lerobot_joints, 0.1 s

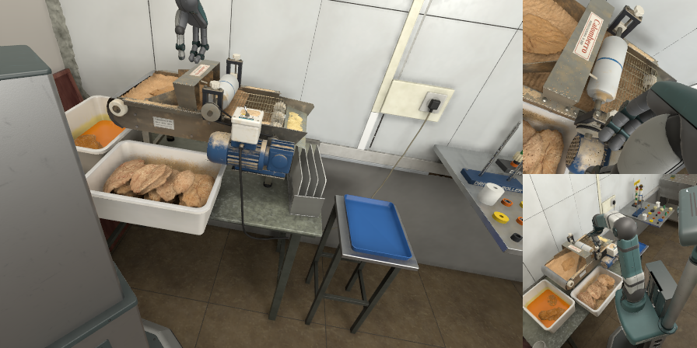R joints 79 11 108 42 -8, 157 -461 1250, -14 28 -95, 28 -91 -31, 29, tips 15 25 124, 21 69 125, 4 69 126. Torso joints 815. Base. Camera -487 -59 1465, 52 -60 -60, -69 -71 12
{"j1.pos": 79.4, "j2.pos": 10.9, "j3.pos": 108.4, "j4.pos": 41.6, "j5.pos": -8.1, "grip.pos": 31, "thumb_x.pos": 14.8, "thumb_y.pos": 24.5, "thumb_z.pos": 124.4, "index_x.pos": 21.1, "index_y.pos": 68.8, "index_z.pos": 125.2, "middle_x.pos": 4.2, "middle_y.pos": 69.1, "middle_z.pos": 125.7, "t1.pos": 815.2, "forward.pos": 0.0, "left.pos": 0.0, "turn_left.pos": 0.0}

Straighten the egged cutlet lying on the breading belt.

{"j1.pos": 79.6, "j2.pos": 10.9, "j3.pos": 108.4, "j4.pos": 41.6, "j5.pos": -8.2, "grip.pos": 31, "thumb_x.pos": 15.0, "thumb_y.pos": 24.0, "thumb_z.pos": 124.3, "index_x.pos": 21.1, "index_y.pos": 69.0, "index_z.pos": 125.3, "middle_x.pos": 3.7, "middle_y.pos": 68.8, "middle_z.pos": 124.8, "t1.pos": 815.2, "forward.pos": 49.8, "left.pos": 0.2, "turn_left.pos": 0.6}
